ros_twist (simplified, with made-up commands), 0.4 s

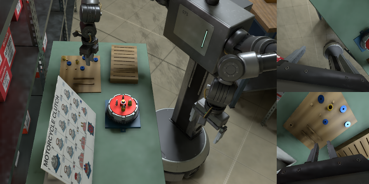R 502 -308 116, 0 1 -100, -87 -50 0, 28. L 448 390 293, 0 0 -100, 0 -100 0, 110. Camera 1080 665 1151, -47 -48 -74, -78 62 9

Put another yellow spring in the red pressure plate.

right_twist: {linear: {x: 0.014, y: -0.238, z: -0.072}, angular: {x: 0.00, y: -0.01, z: -0.14}}
right_gripper: {position: 0.028}
left_twist: {linear: {x: 0.000, y: 0.000, z: 0.000}, angular: {x: 0.00, y: 0.00, z: 0.00}}
left_gripper: {position: 0.110}
